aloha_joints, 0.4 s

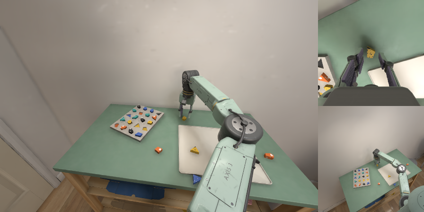R joints 40 101 -86 62 -82 99 -135, 859 -88 44, 0 0 -100, -36 -93 0, 42. Torso joints 581. Base. Camera 245 10 491, 84 10 -54, 11 -99 0
[0.691, 1.767, -1.505, 1.087, -1.430, 1.722, -2.361, 0.35, 0.581, 0.000, 0.000, 0.000]

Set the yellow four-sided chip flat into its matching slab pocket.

[0.693, 1.760, -1.509, 1.093, -1.435, 1.715, -2.356, 0.35, 0.581, 0.000, 0.000, 0.000]
